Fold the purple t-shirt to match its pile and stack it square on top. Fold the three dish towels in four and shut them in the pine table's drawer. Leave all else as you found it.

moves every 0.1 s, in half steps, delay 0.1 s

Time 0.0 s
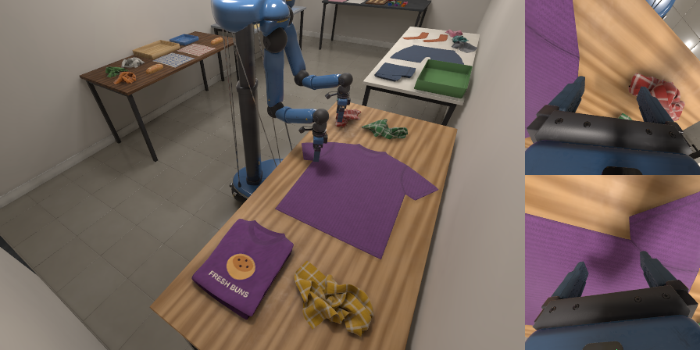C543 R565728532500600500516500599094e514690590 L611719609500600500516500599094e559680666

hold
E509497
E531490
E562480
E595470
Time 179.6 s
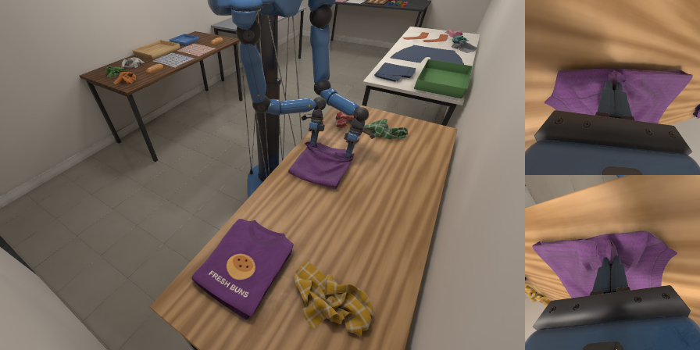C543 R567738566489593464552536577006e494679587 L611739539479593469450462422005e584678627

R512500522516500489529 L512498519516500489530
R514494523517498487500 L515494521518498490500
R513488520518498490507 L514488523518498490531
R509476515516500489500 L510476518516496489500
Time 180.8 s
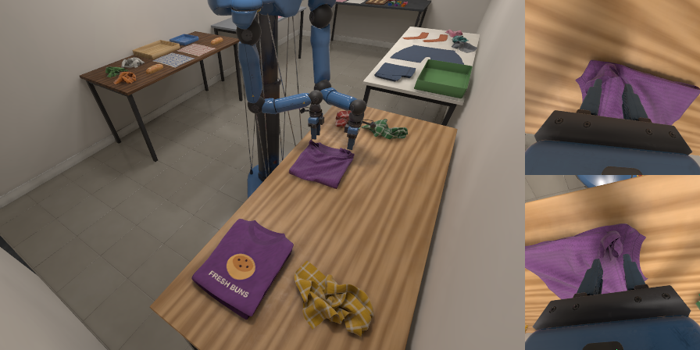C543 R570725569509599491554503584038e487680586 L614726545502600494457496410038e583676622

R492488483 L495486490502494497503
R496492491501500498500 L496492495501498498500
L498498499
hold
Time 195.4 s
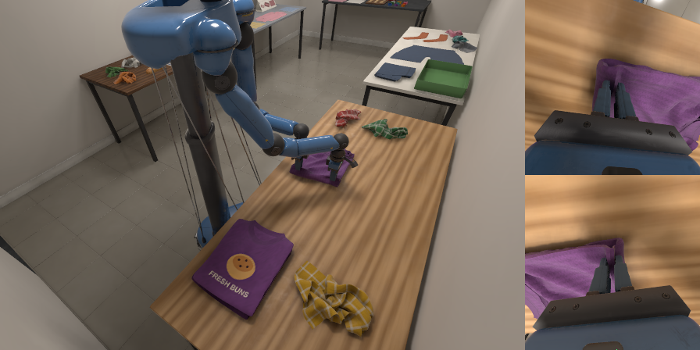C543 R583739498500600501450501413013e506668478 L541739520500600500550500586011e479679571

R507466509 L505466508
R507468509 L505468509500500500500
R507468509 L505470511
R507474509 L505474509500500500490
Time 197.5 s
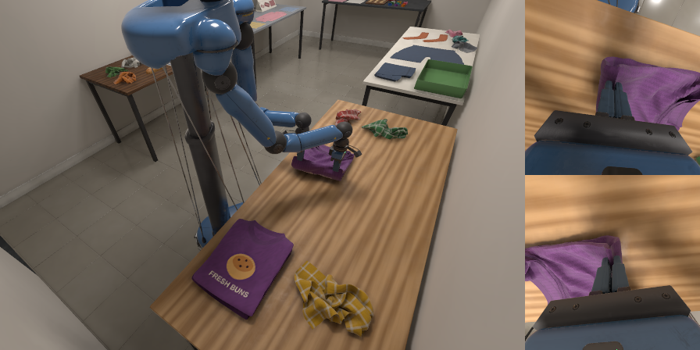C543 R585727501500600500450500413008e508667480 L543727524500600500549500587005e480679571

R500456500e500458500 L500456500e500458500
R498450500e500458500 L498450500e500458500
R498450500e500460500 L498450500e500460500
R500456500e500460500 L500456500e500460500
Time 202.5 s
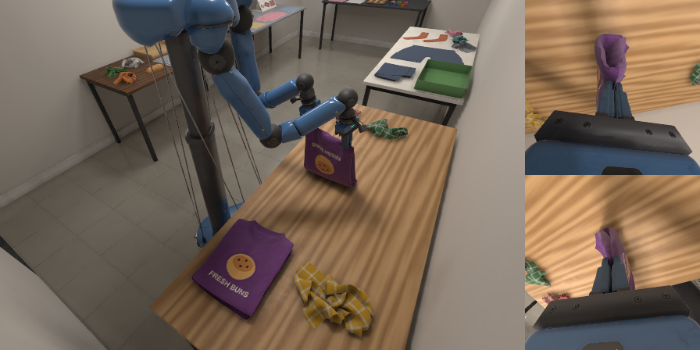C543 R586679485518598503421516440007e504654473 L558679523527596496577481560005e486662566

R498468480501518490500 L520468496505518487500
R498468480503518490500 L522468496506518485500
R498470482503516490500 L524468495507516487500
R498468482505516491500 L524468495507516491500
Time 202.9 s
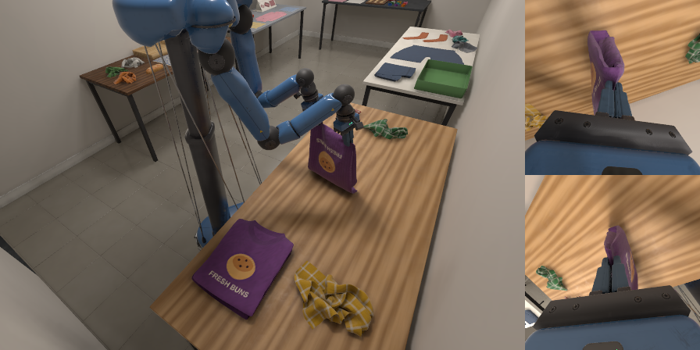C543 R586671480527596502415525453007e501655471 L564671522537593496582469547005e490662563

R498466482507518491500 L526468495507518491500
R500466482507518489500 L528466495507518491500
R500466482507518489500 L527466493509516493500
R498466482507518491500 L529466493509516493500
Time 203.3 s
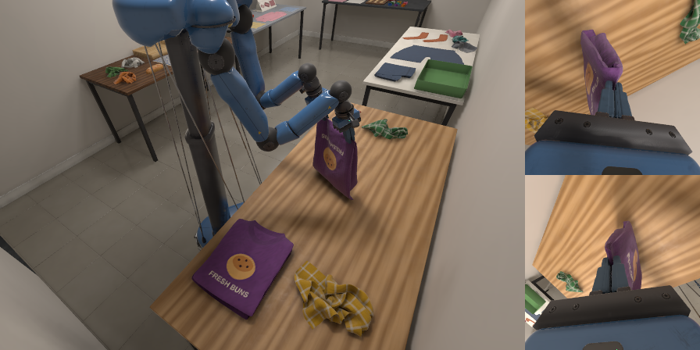C543 R586665476534594503412532465007e501655470 L569665521542591495585462536005e493661561

R498468482507518491500 L529468493509518493500
R498468482507518491500 L529468491507518493500
R496470484507518491500 L529470491507518493500
R496474486507518489500 L529472491509518491500
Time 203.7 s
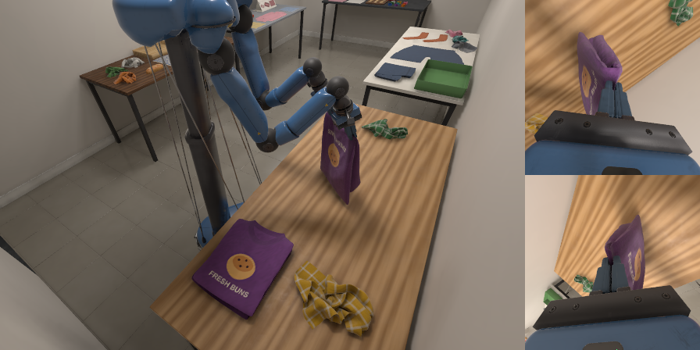C543 R585657472541591503411541481007e501655468 L576657518546589495587455520005e501658555

R496478486507520489500 L529476491509518491500
R496480486507520491500 L529480491507516493500
R497484488505518491500 L527484491508518495500
R495488491503518492500 L525486489506520497500
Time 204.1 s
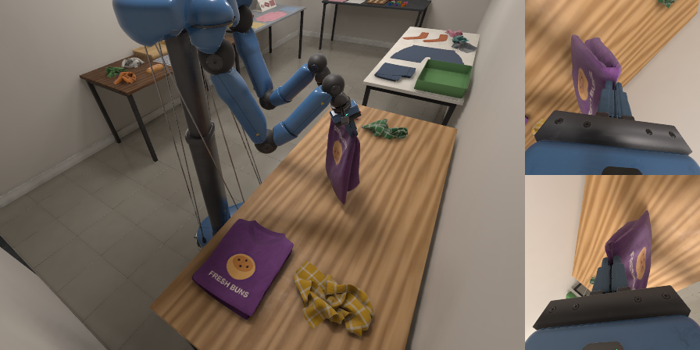C543 R585652469548588501412548495007e499656468 L582652517550586495586450507005e505656553

R493490493503520494500 L525488487504520502500
R493490493504520496500 L523490487502522504500
R491492493504520496500 L523490489502522504500
R489492493504522496500 L523492489504520502500
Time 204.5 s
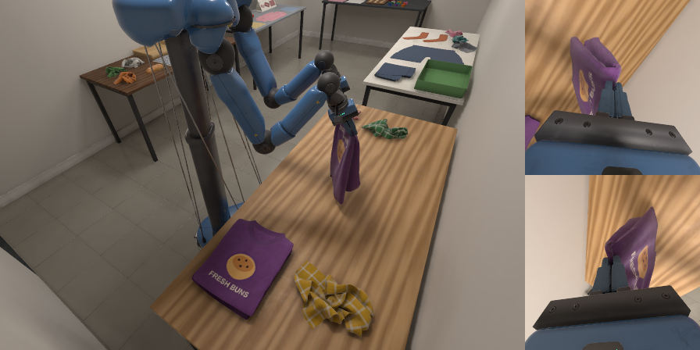C543 R584650467552585496415552509007e497657468 L588650514548587490587451491005e510653551

R489492495504522496500 L523492487504520502500
R488492497504520496500 L521492488502522504500
R488492497503520494500 L521492488502522504500
R488494497503520494500 L521494488504522504500
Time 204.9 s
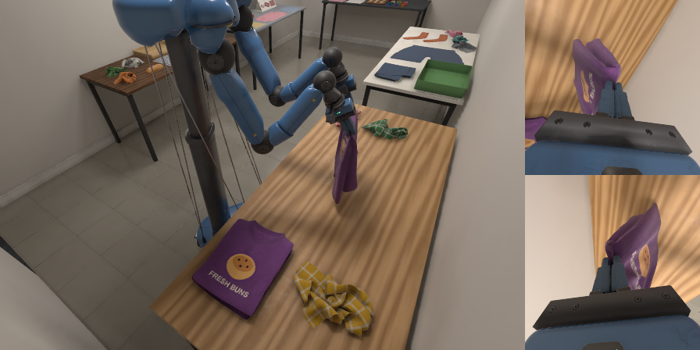C543 R581649466553584490420554524007e495658469 L593648511544589485585454476005e516650550

R486496500502520496500 L523494487504522502500
R484496502502520496500 L521494488502520502500
R484496502504520496500 L519496488502520504500
R488498501504516496500 L515498490502516502500
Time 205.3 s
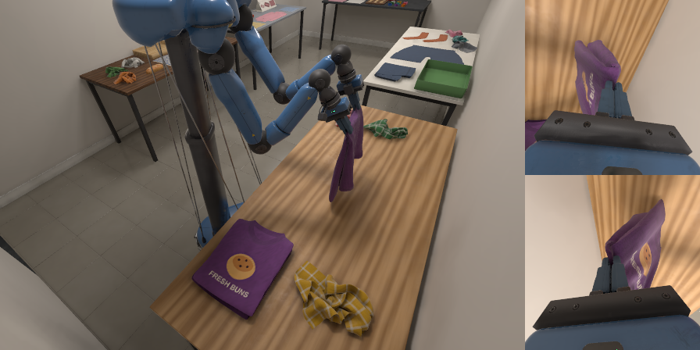C543 R578648465555582482428557539007e492659471 L599647508538590480581457459005e523645548

R492498501502510498500 L511498493502510502500
L506498495502506500500
R498498500500502500500
hold
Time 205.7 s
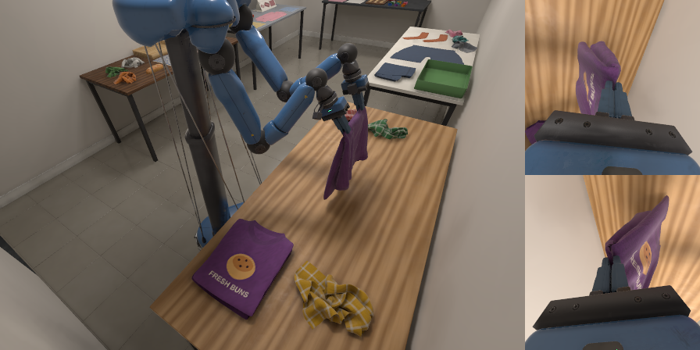C543 R577647466554581479431557544007e492659471 L601647506536591479578458453005e525644548

hold
hold
hold
hold
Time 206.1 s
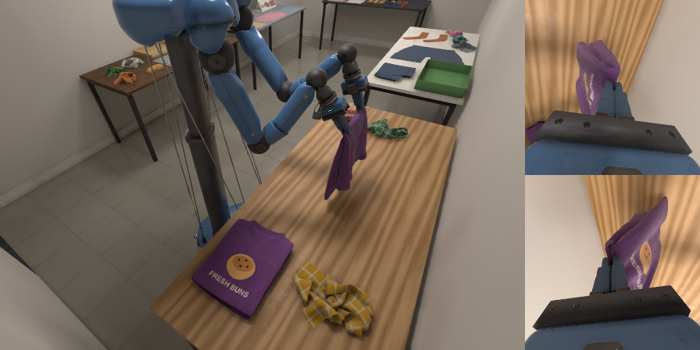C543 R576647466554581479431557545007e492659471 L601647506536591479578458453005e525644548

hold
hold
hold
hold
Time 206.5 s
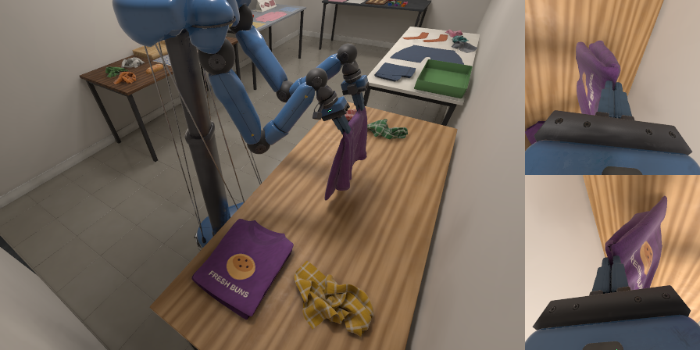C543 R577647466554581479431557545007e492659471 L601647506536591479578458453005e525644548

hold
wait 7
B500501498
B499505492
B498511484
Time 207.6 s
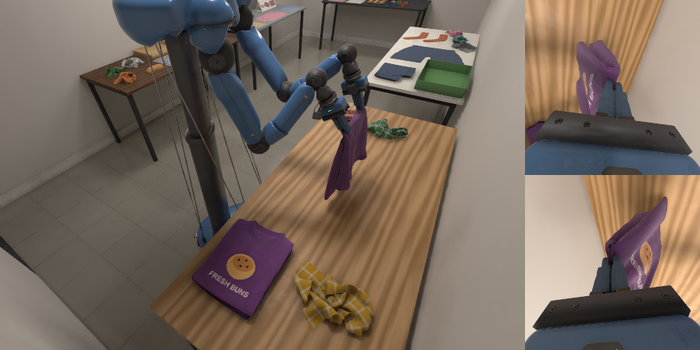C543 R576647465554581479431557545007e492659471 L601647506536591479578458453005e525644548

B497517475
B497523466
B497528459
B496533452
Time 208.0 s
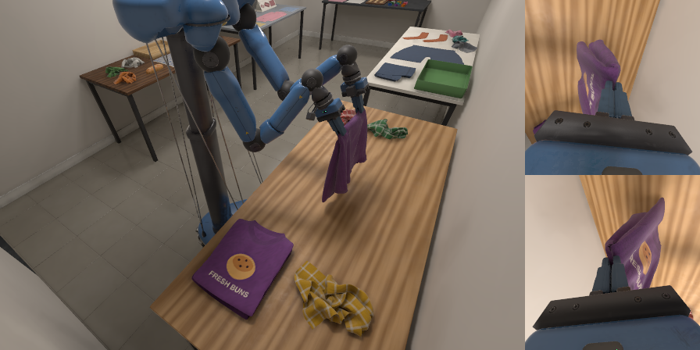C543 R570647462552581474436557551007e487659475 L598647501534591476573458446005e526644549

B495537445
B495540439
B496544434
B496547429
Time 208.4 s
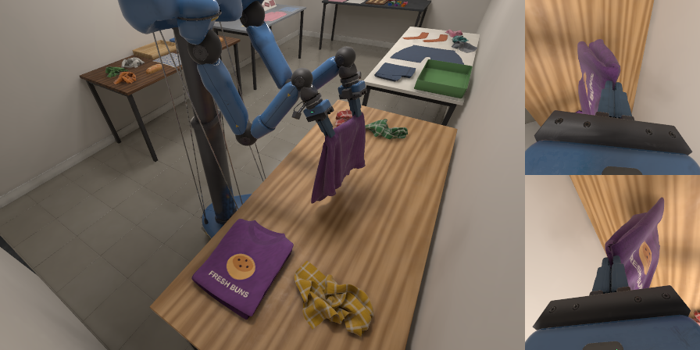C543 R558647459547581465446557561007e479659486 L593647492529591470562458434005e530644552

B495549426
B495551423
B495553421
B495553421
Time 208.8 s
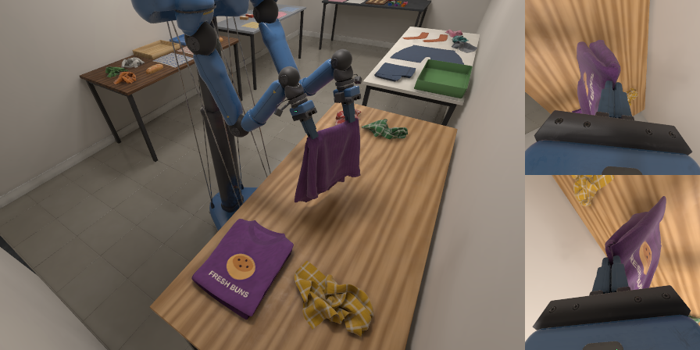C543 R540647458536581454464557574007e470659506 L581647481520591463543458420005e537644556

B495553421
B496552422
B496551423
B495548427
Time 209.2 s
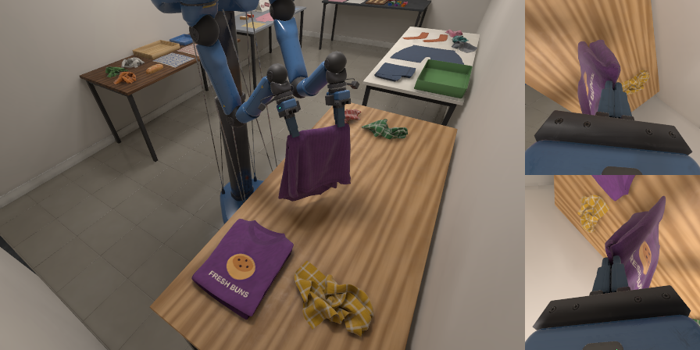C543 R525647461525581448481557580007e467659521 L571647475512591460525458413005e543644557

B495545431
B495543435
B496540441
B496535447
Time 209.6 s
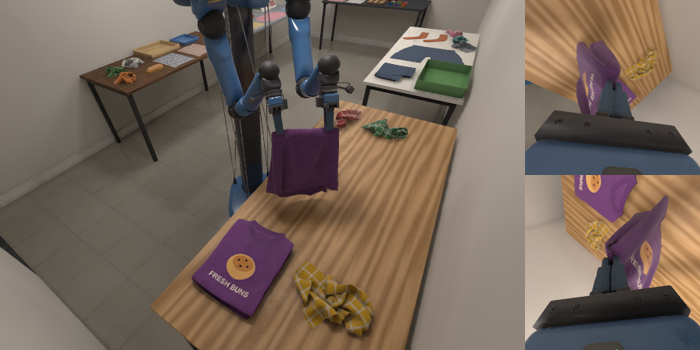C543 R510647468512581443499557582006e468659541 L557647470502591458504458409005e550644556

B496530453
B496525461
B497521469
B498515477
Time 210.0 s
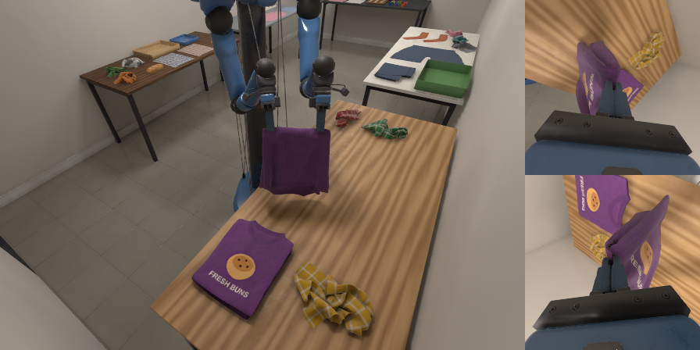C543 R503647473505581442510557581006e470659551 L550647469497591458492458410005e553644555

B499510485
hold
hold
hold
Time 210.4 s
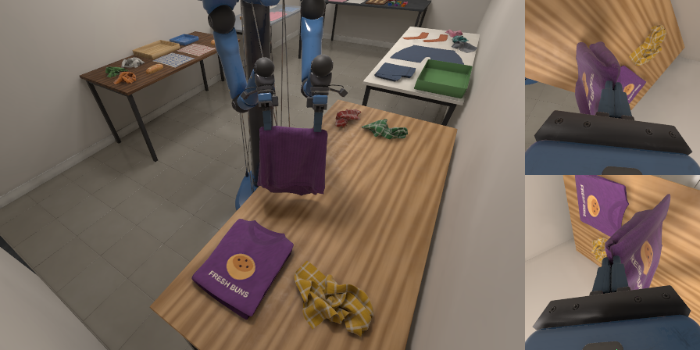C543 R502647474504581442512557581006e471659553 L549647468496591458490458410005e554644555

hold
L499498502
hold
hold
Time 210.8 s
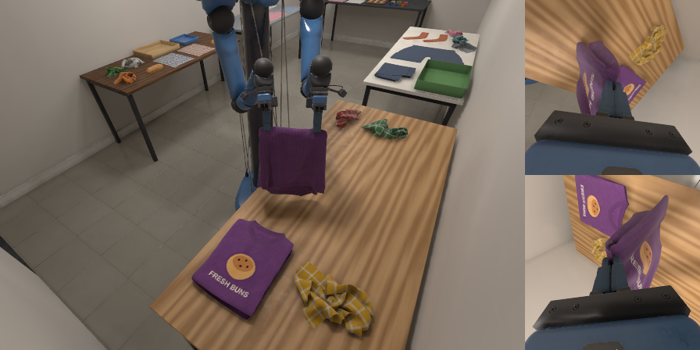C543 R501647473504581442512557581006e470659553 L548647468496591458490458410005e554644555

hold
hold
hold
hold
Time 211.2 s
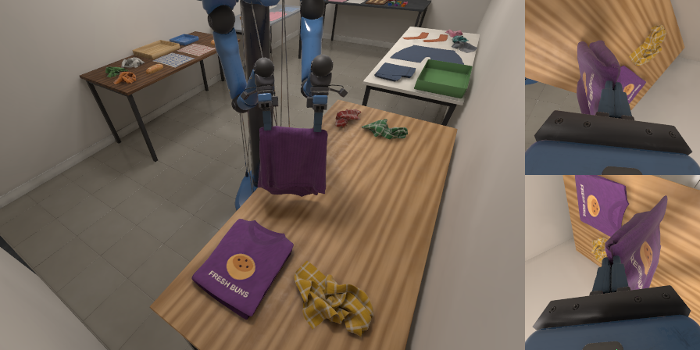C543 R501647473504581442512557581006e471659553 L549647468496591458490458410005e554644555

hold
hold
hold
hold
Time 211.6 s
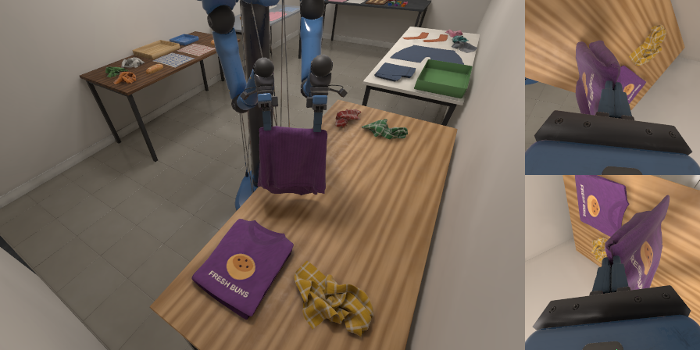C543 R501647473504581442512557581006e471659553 L548647468496591458490458410005e554644555

hold
hold
hold
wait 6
R500500500499504502500 L500500494502504501500
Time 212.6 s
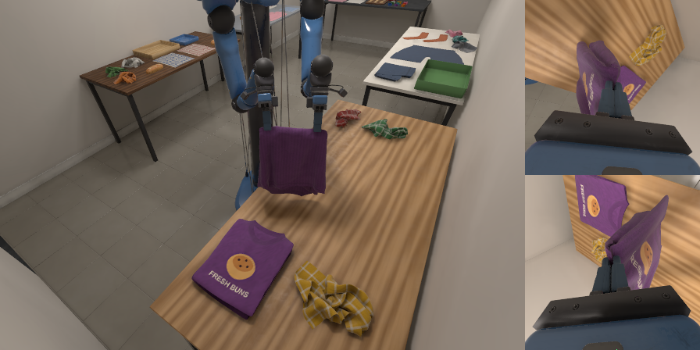C543 R501647473504581442512557581006e471659553 L549647468496591458490458410005e554644555

R501498498497508501500 L500500487504508499500
R501498496497512501500 L498500480506512500500
R499500496497514503500 L496500473508514501500
R499502496496516505500 L495500471508514501500
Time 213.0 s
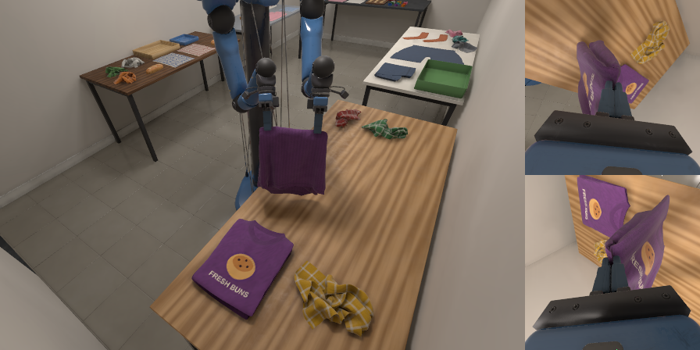C543 R501647473498581441517559579006e472659553 L548647465493592463484462409005e555640550

R500502494496516505500 L495500471508514501500
R500500494497516503500 L495502471508514501500
R500502494497516503500 L494502468506516500500
R501506492499516502500 L492506466503516499500
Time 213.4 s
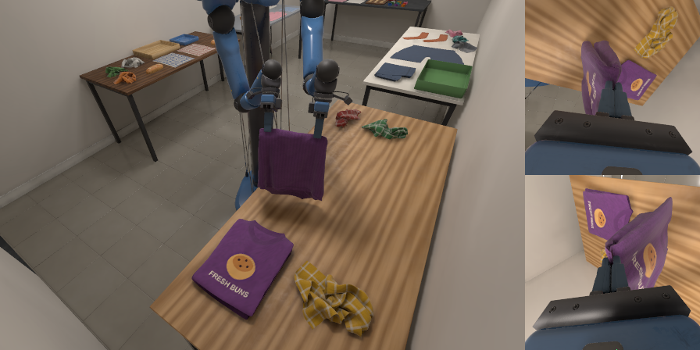C543 R501648471490579440523561576006e474658552 L547648459489595469475468409004e555635545

R501512490503516499500 L491510463496516499500
R500516487503516497500 L489516463494516498500
R498518487503516497500 L487518462494514498500
R496522486506512496500 L487520464494514498500
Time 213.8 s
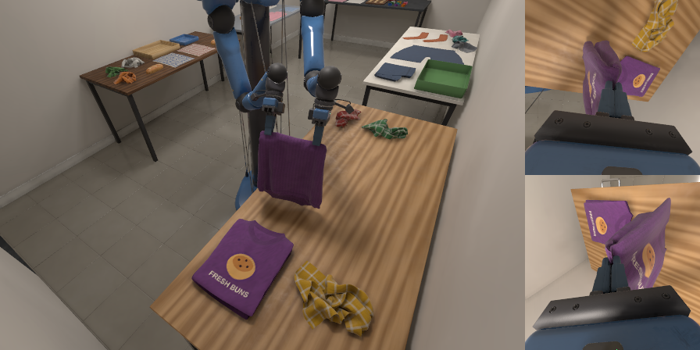C543 R502651469482580442532560573006e476657550 L545651451487595471464468413004e555629540

R494524485508510496500 L487522468496512501500
R494526485509510497500 L488526473497508501500
R494528485511508497500 L488526473498506499500
R492530485511506497500 L487530475500506500500
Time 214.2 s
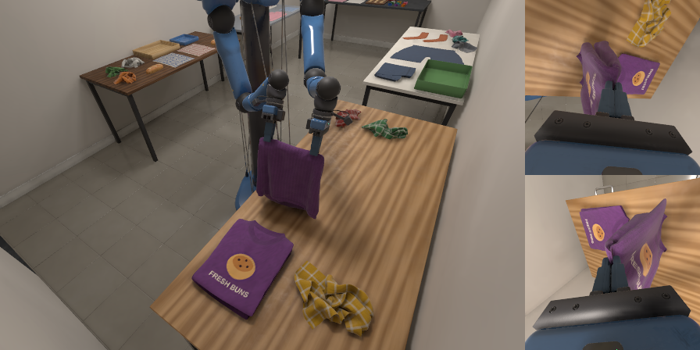C543 R501656466479583449540555573006e476656547 L542656443484594469457466417004e555626537

R490530484512506496500 L489532477500506500500
R492526487509504497500 L490526484
R495518490505502497500 L492516491499504502500
R497508497503502499500 L497506497
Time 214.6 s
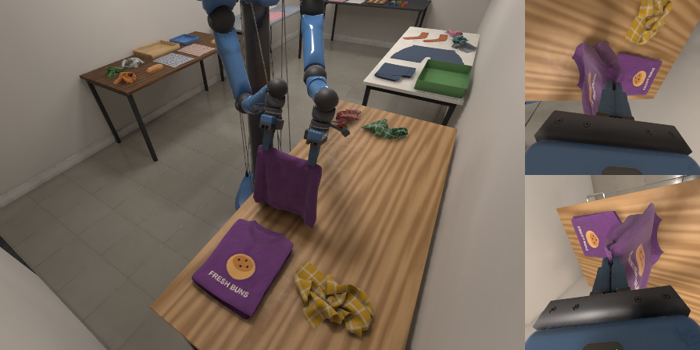C543 R499663462479588457545547576006e476655544 L540663438483594470453466418004e554621534

R499500502 L500500500
hold
hold
hold
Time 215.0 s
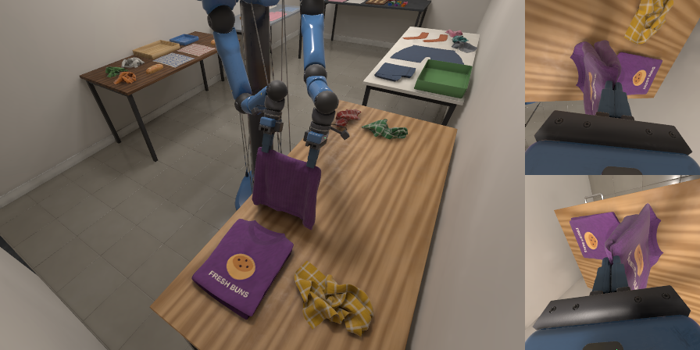C543 R499664461479589459546546576006e476655543 L540664437482594470453465419004e554620534

L499500502
hold
hold
hold
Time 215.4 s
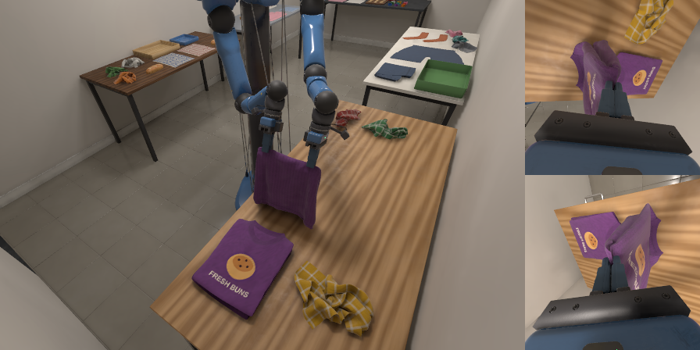C543 R498664461479589458545546576006e476655544 L540664437482594470453465419004e554621534

hold
hold
hold
hold
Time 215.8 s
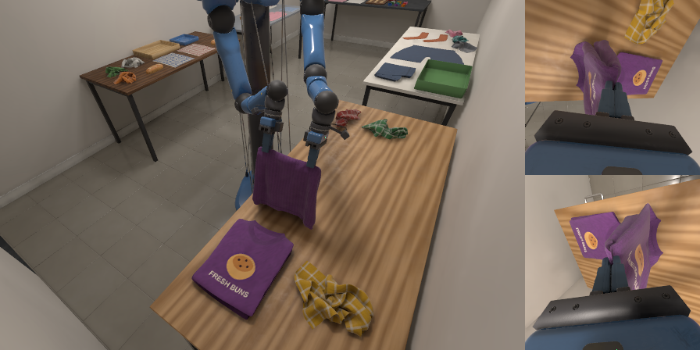C543 R499664461479589458545546576006e476655544 L540664437482594470453465419004e554621534

hold
hold
hold
hold
hold
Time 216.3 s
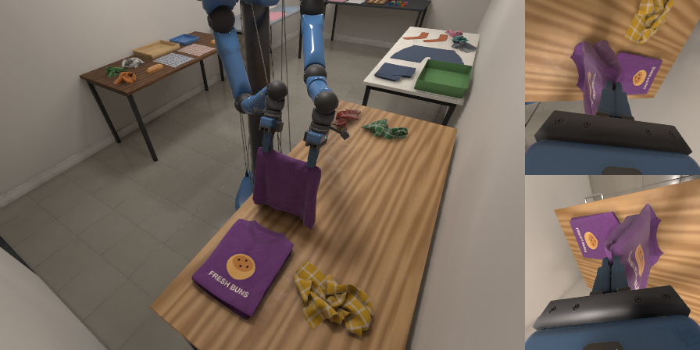C543 R499664461479589458545546576006e476655544 L540664437482594470453465419004e554621534

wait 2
B501498500
B506492500
B512483500
L496502494501500498500 B518475500
B522468500
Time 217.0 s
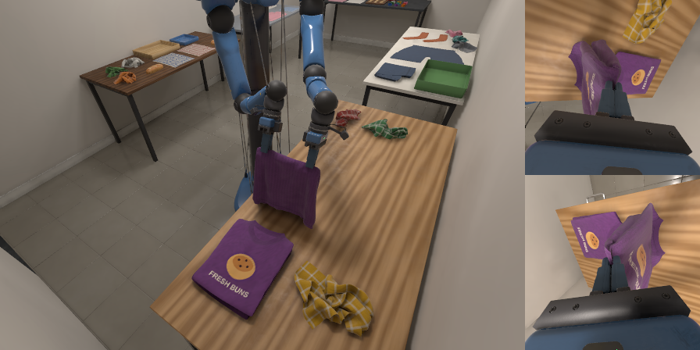C543 R497663459479588458545547576006e473655540 L538663435481594470453465419004e551621530

B525463500
B527460500
B527461500
B526463500
